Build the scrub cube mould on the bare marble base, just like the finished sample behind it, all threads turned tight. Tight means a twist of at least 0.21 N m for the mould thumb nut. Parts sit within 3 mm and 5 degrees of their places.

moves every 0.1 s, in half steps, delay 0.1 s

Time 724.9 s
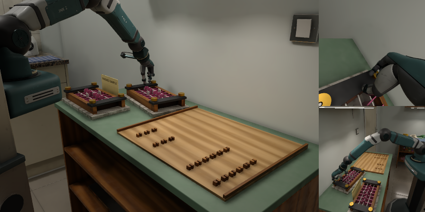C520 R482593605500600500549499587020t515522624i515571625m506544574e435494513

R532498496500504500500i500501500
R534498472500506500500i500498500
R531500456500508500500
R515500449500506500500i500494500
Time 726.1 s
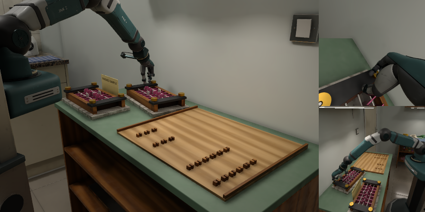C520 R482593605500600500549500587020t515522624i515571625m506544574e435494513

R537498516500504500500i500501500
R532498504i500498500
R522500495500502498500
R510498495496490492500
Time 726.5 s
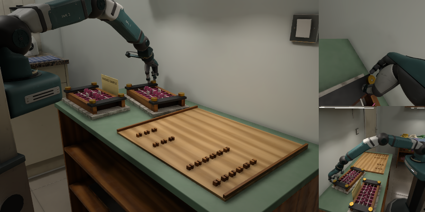C520 R488593608500600500550500586021t515522624i515573626m506544574e437499513

R502498498493478486500
R496500502491470479500
R496502502491468479500
R496500500493470478500
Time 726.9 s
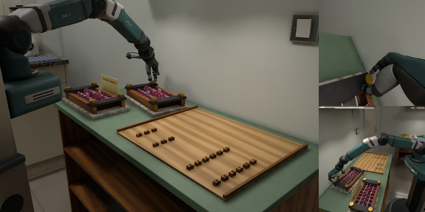C520 R489593607512599496536500593021t515522624i515572626m506544574e437499514

R496500500493470478500
R494502500495470478500
R496502500495472476500
R496502498497472476500
